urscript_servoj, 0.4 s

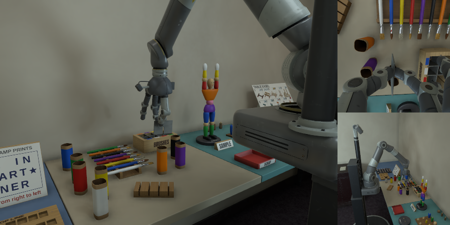R joints -48 30 -32 110 8 50 -11, 538 193 182, 4 0 -100, 100 5 4, 0, tips 0 -12 175, 30 95 176, 0 9 177, -30 95 176. Torso joints 746. Base. Camera -312 593 403, 87 -45 -20, -46 -89 0
servoj([-0.8427, 0.5310, -0.5500, 1.9232, 0.1421, 0.8798, -0.1940])
rq_move(255)
set_thumb([0.000, -0.012, 0.175])
set_index([0.030, 0.095, 0.176])
set_middle([0.000, 0.009, 0.177])
set_ring([-0.030, 0.095, 0.176])
set_torso([0.746])
set_base([0.000, 0.000, 0.0000])

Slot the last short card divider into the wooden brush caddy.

servoj([-0.5860, 0.5614, -0.3728, 1.8138, 0.0656, 0.9018, -0.7688])
set_thumb([0.000, 0.002, 0.168])
set_middle([0.000, -0.012, 0.167])
set_base([0.000, 0.000, 0.0003])
